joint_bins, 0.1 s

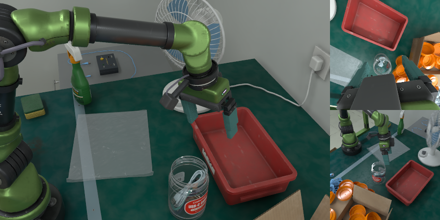R joints 34 13 33 93 -29 73 -54, 447 -49 1004, 24 -2 -97, 54 -83 16, 94. Camera 198 -542 1490, 21 74 -64, 96 -28 0

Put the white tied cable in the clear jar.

done
